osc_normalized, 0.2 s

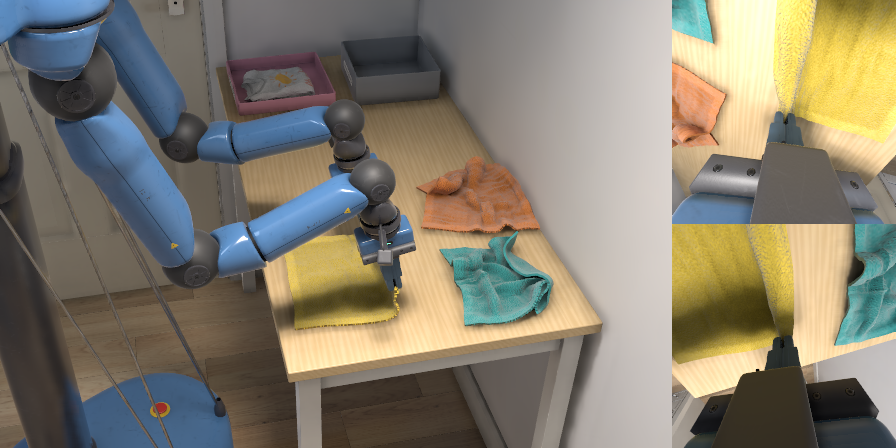R 553 -169 73, 19 0 -98, 98 0 19, 3. L 552 49 66, 18 0 -98, -98 0 -18, 4. Base. Camera 211 -1325 1093, 16 79 -60, 98 -20 0

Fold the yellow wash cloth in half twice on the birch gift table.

[-0.108, -0.001, 0.082, -0.002, -0.078, -0.012, 0.89, -0.083, 0.001, 0.078, -0.011, -0.084, -0.014, 0.88, 0.000, 0.000, 0.000]
